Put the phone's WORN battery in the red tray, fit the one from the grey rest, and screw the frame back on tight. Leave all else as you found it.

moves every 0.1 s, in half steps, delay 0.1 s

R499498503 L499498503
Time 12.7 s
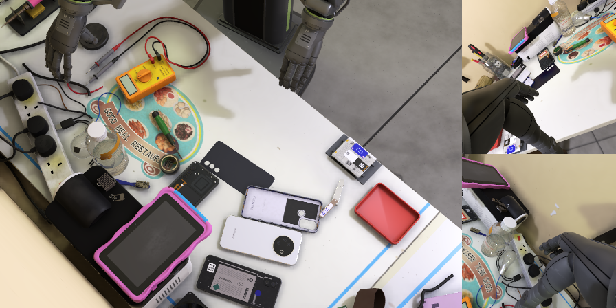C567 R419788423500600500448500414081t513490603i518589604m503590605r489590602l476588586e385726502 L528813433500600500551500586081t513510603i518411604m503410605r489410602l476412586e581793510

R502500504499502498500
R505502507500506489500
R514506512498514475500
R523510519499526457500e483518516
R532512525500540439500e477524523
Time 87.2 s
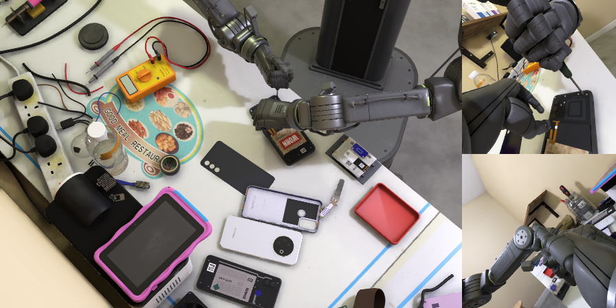C567 R532810425592490462461488409000t558579567i519537550m504535544r490535540l476534548e460789515 L512836411481598507592520468006t512474604i513448606m505464563r492466556l482467550e614795412

R475506465504630500500
R465508469506634500500
R458508477506634500500
R455508482506634498500e732574485
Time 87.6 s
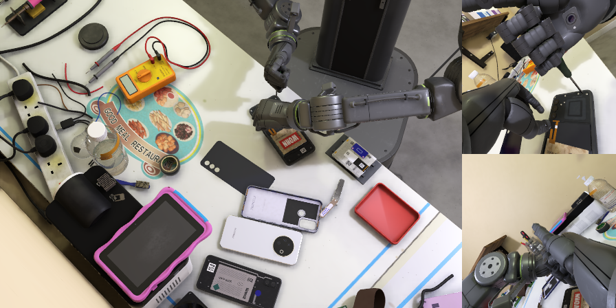C567 R525811417540490409409489461000t557579567i519537550m504535544r490535540l476534548e496810530 L512836411481598507592520468006t512474604i513448606m505464563r492466556l482467550e614795412

R455508491504634498500e709554440
R459506495502626499500e694532414
R474504500502590499500e641514428
R488504503
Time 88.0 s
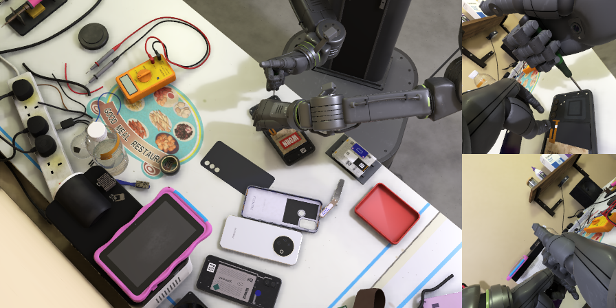C567 R515812415471491405405489530000t557579567i519537550m504535544r490535540l476534548e528817520 L512836411481598507592521468006t512474604i513448606m505464563r492466556l482467550e614795412

R497504503
R497504503
R499504503
R501504502
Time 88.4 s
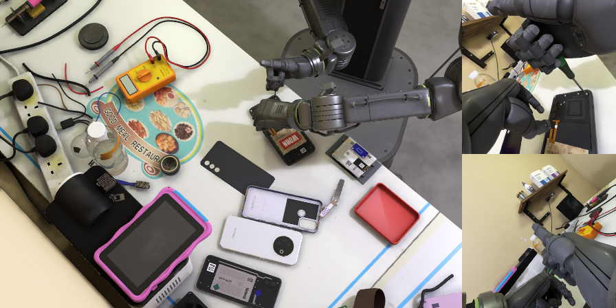C567 R514813416464491407408489537000t557579567i519537550m504535544r490535540l476534548e531817518 L512836411481598507592520468006t512474604i513448606m505464563r492466556l482467550e614795412

hold
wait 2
R501496502
R501494502
R501492502
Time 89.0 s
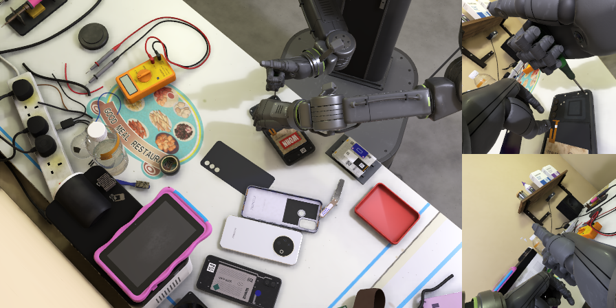C567 R515813416464492407408489537000t557579567i519537550m504535544r490535540l476534548e531817518 L512836411481598507592521468006t512474604i513448606m505464563r492466556l482467550e614795412

hold
R501496502
R502498504
hold
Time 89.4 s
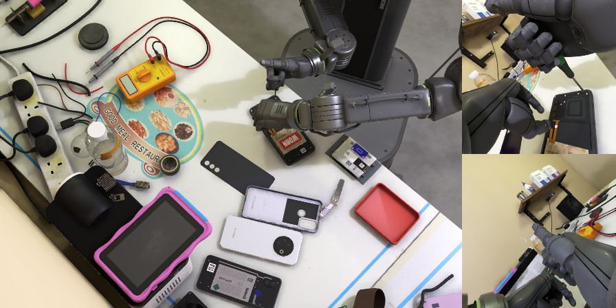C567 R515812416464492407408489537000t557579567i519537550m504535544r490535540l476534548e532817518 L512836411481598507592521468006t512474604i513448606m505464563r492466556l482467550e614795412

R501502502
hold
R501504502
R501504502
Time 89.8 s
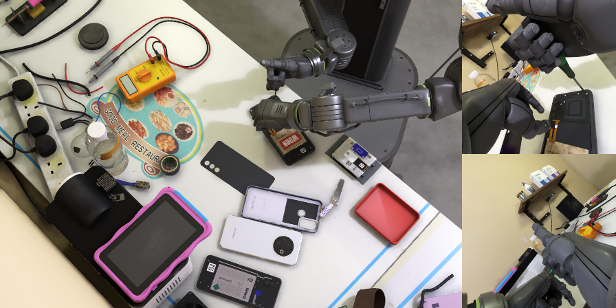C567 R515813416464492407408489537000t557579567i519537550m504535544r490535540l476534548e531817518 L512836411481598507592521468006t512474604i513448606m505464563r492466556l482467550e614795412

R501504502
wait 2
R501498502
R501494502
hold
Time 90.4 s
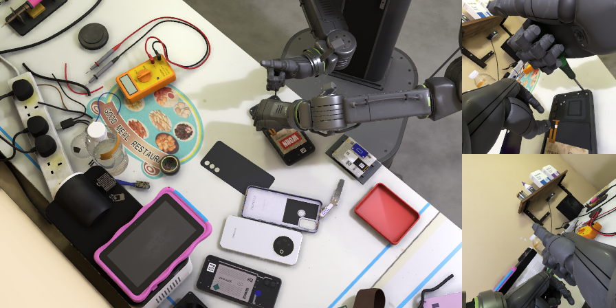C567 R515813416464492407408489537000t557579567i519537550m504535544r490535540l476534548e532817518 L512836411481598507592521468006t512474604i513448606m505464563r492466556l482467550e614795412

R499494503
hold
hold
R501500502
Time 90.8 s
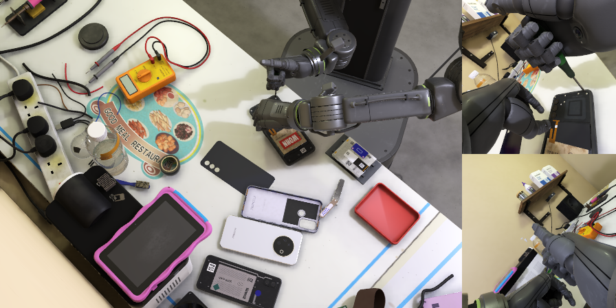C567 R515813416464492407408489537000t557579567i519537550m504535544r490535540l476534548e532817518 L512836411481598507592521468006t512474604i513448606m505464563r492466556l482467550e614795412

hold
R501502502
R501504502
R501504502
R501504502
hold
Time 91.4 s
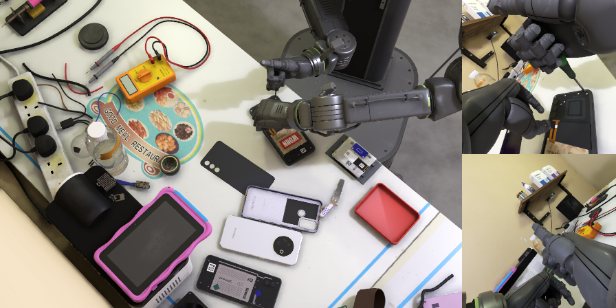C567 R515813416464492407408489537000t558579567i519537550m504535544r490535540l476534548e532817518 L512836411481598507592521468006t512474604i513448606m505464563r492466556l482467550e614795412

hold
R500498500
R501494502
hold
R501494502
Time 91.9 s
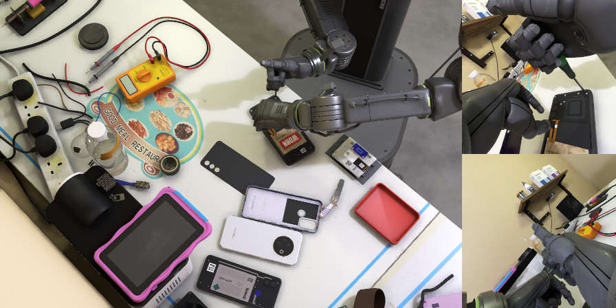C567 R515813416464492407408489537000t557579567i519537550m504535544r490535540l476534548e532817518 L512836411481598507592521468006t512474604i513448606m505464563r492466556l482467550e614795412

hold
hold
hold
R499502503
hold
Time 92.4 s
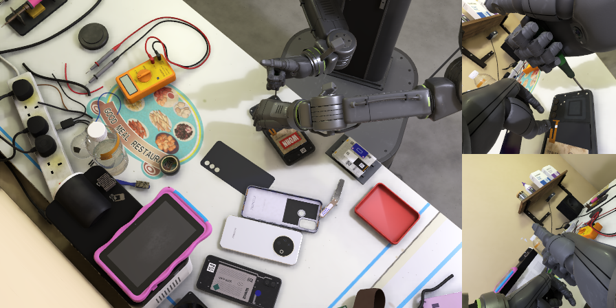C567 R515813416464492407408489537000t557579567i519537550m504535544r490535540l476534548e532817518 L512836411481598507592521468006t512474604i513448606m505464563r492466556l482467550e614795412

R501504502
R501504502
R501504502
hold
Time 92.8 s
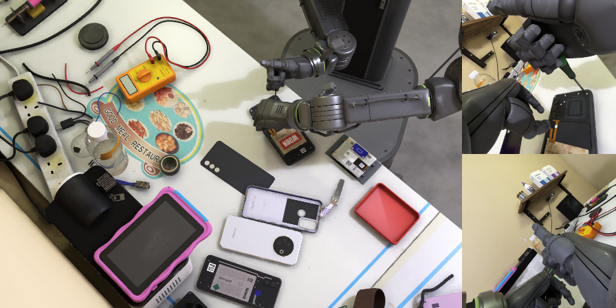C567 R515813416464492407408489537000t558579567i519537550m504535544r490535540l476534548e532817518 L513836411481598507592521468006t512474604i513448606m505464563r492466556l482467550e614795412

hold
R501506502
R502508504
R503508503497492499500
R506506504497482499500
R510506502497470499500
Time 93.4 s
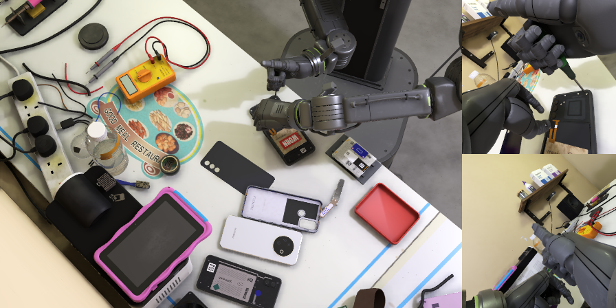C567 R515814416468492406406489533000t558578567i519537550m504535544r490535540l476534548e530816519 L513836411481598507592521468006t512474604i513448606m505464563r492466556l482467550e614795412

R514506503497460499500l500500498
R517506504497452499500e417494535
R520506507497444499500e395490533
R523506508498434501500
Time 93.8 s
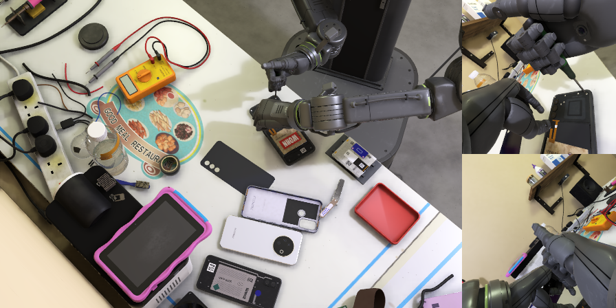C567 R519814416493492401401489508000t558578567i519537550m504535544r490535540l476534547e518816525 L513836411481598507592521468006t512474604i513448606m505464563r492466556l482467550e614795412

R524506511497428499500
R526506515497422499500
R525506518497418499500
R524506520497416499500
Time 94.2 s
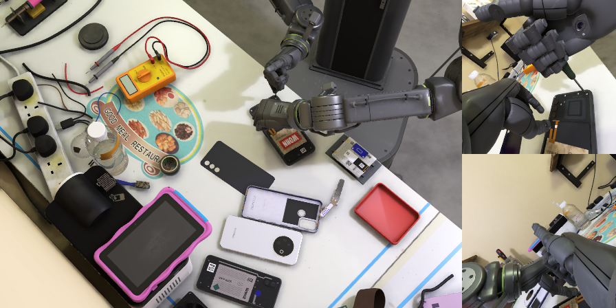C567 R525813417536492407407489465000t558578567i519537550m504535544r490535540l476533547e496810530 L513836411481598507592521468006t512474604i513448606m505464563r492466556l482467550e614795412

R523506523497416499500
R519506525499418498500
R515506526499420498500
R511508526501426497500
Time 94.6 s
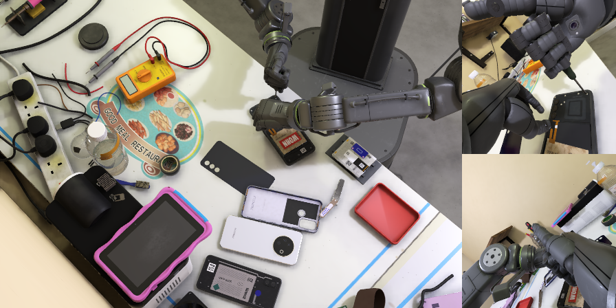C567 R529813422575492435434488426000t558578567i519537550m504535544r490535540l476533547e473799524 L512836411481598507592520468006t512474604i513448606m505464563r492466556l482467550e614795412

R507508523502434499500
R505508522502442499500
R504508520501448497500
R501506519501450497500
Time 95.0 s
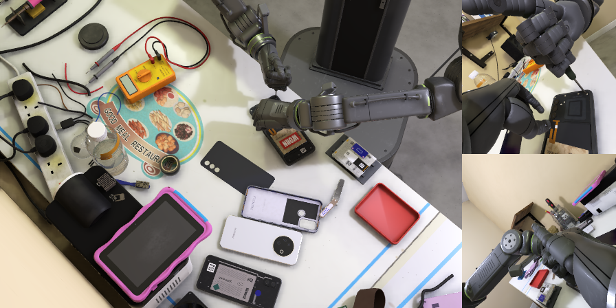C567 R531813426593492465464489407000t558578567i519537550m504535544r490535540l476533547e459788514 L512836411481598507592520468006t512474604i513448606m505464563r492466556l482467550e614795412

R499506518501452497500
R497508519501452497500
R497508519501452497500
R497508519501452497500
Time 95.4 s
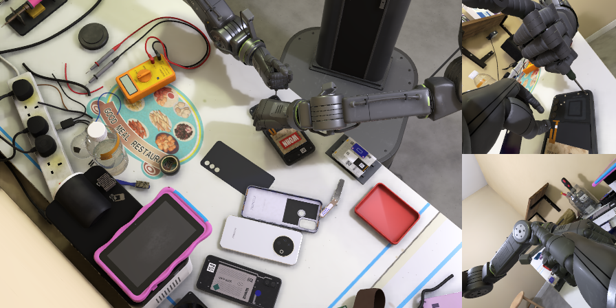C567 R532813430599492492491489401000t558578567i519537550m504535544r490535540l476533547e454781505 L512836411481598507592520468006t512474604i513448606m505464563r492466556l482467550e614795412

R494508518501452497500
R494508518502452499500
R494508516502452499500
R494508516502458499500
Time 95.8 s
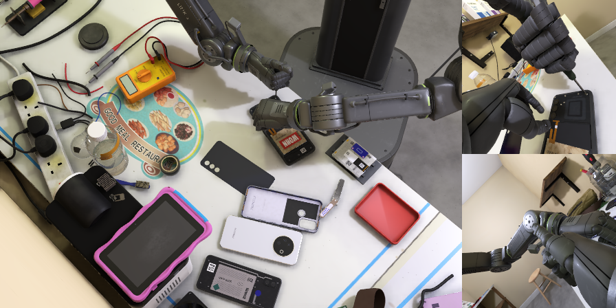C567 R531813433598493519518489402000t558578567i519537550m504535544r490535540l476533547e452778497 L512836411481598507592520468006t512474604i513448606m505464563r492466556l482467550e614795412

R494506511502464499500
R495504509501476497500
R498498505
R500494504
